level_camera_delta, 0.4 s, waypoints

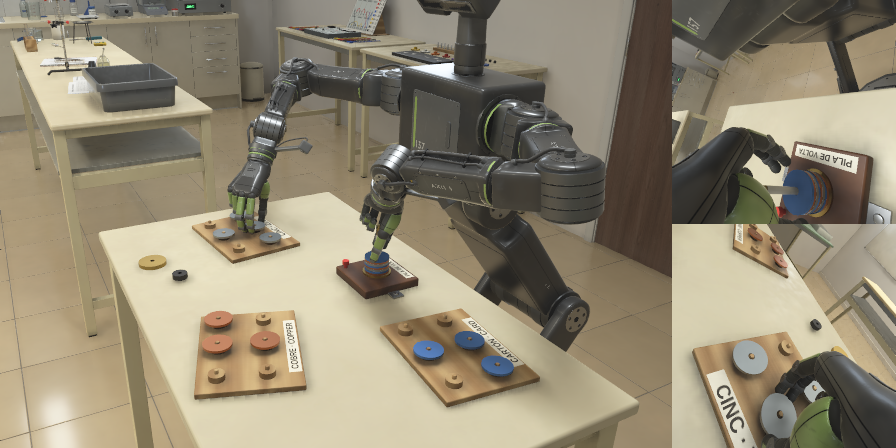R -182 577 1361, -2 100 -2, -39 -3 -92, 42, tips 15 18 124, 24 75 125, 6 75 125, -10 41 65, -21 39 58. L 84 535 1143, -27 96 3, -22 -4 -98, 57, tips 15 -11 125, 23 -83 126, 7 -83 126, -10 -40 66, -22 -40 59. Base. Camera 605, 0 39 92, 100 0 0

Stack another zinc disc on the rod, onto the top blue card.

R502483498500500500484t500505499i500497499m500497499r500500496l500501497 L500481500500500500501t500501500i500500500m500500500r500500500l500500500 B500500500
